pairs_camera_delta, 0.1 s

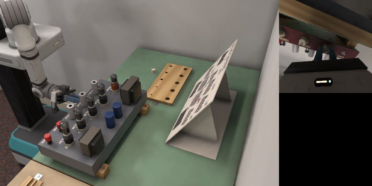R -253 33 1160, 90 24 -37, 42 -20 89, 19. Base. Camera 795, -6 -78 -62

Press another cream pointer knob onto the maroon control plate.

position x=+14 y=+3 z=-5 rotation rx=-0.2 ry=-0.2 rz=-0.1 grip=-19
